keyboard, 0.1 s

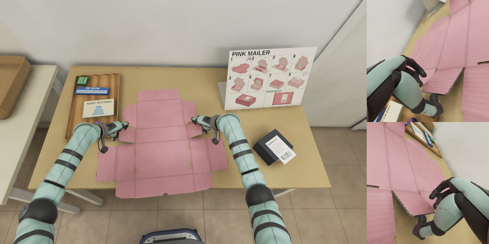R 106 852 456, -11 99 9, -77 -14 62, 24, tips 14 14 90, 13 65 91, 5 37 63. L -253 855 420, 8 99 10, -63 13 -76, 25, tips 14 -13 90, 14 -65 91, 5 -37 63. Base. Camera 897, 3 87 49, 100 -4 0

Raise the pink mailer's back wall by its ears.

R> a3 r4 s1 x2 L> d4 r4 w1 x3 thumb 0 0 -1
